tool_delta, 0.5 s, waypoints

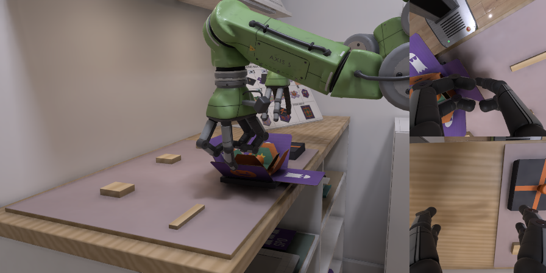R 232 166 1237, 0 100 0, -43 0 -90, 126, tips 19 -82 142, 18 81 142, -18 81 142, -18 -81 142. L 52 187 712, 3 100 7, -82 6 -57, 0, tips 0 1 147, 18 -11 109, -18 -11 108, -18 11 108. Base. Camera 1124, 0 18 98, 100 2 0

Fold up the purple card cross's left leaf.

R500499500500500500499i500500500m500500500r500500500 L458423482493505500500t499500501i500500500m500500500r500500500 B500500500
